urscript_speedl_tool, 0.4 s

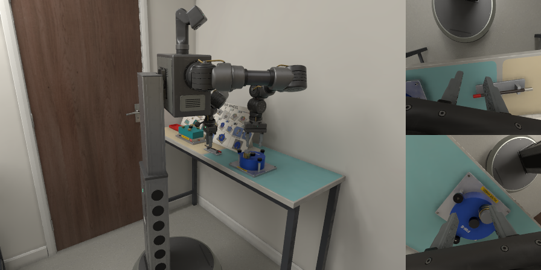R 276 476 1335, 0 100 0, -100 0 -3, 56. L 45 545 1532, 0 100 0, -29 0 96, 37. Base. Camera 639, 0 30 95, 100 -1 0

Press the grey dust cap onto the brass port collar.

speedl(in_tool([0.143, -0.100, -0.112, 0.00, 0.00, 0.00]), a=5) # right
rq_move(115) # right
speedl(in_tool([0.000, 0.000, 0.000, 0.00, 0.00, 0.00]), a=5) # left
rq_move(168) # left
set_base([0.000, 0.000, 0.000])
